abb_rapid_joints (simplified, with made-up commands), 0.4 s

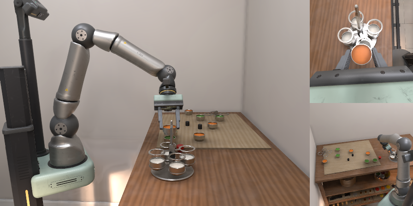R joints 22 12 -4 111 -39 63 -71, 376 -309 139, -25 -52 -82, -90 44 0, 52. Torso joints 388. Base. Camera -73 -1094 406, 44 88 -19, 89 -45 -3
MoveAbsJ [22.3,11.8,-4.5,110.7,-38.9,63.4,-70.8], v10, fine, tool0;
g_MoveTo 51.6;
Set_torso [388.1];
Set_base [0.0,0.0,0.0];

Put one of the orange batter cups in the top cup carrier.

MoveAbsJ [25.1,10.3,-6.4,111.8,-39.6,61.1,-74.5], v100, fine, tool0;
g_MoveTo 43.0;
Set_base [-0.1,-0.1,0.0];
